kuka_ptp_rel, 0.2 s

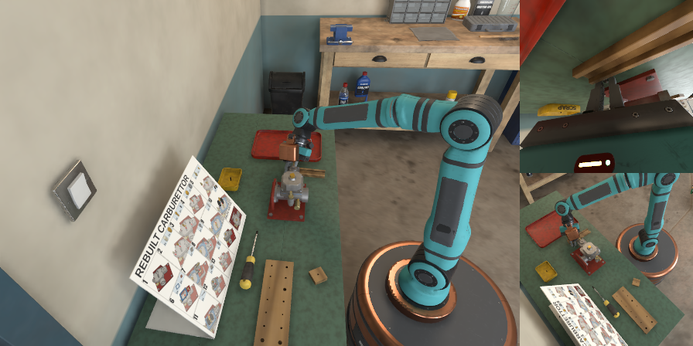R joints 18 4 112 38 75 -112, 654 -51 16, 10 60 -80, -99 16 0, 10. Camera 338 846 871, 33 -67 -66, -91 -41 -4

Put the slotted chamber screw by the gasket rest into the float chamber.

PTP_REL {A1 -0.03, A2 0.09, A3 -0.08, A4 0.07, A5 0.10, A6 0.08}
GRIP(7.4)
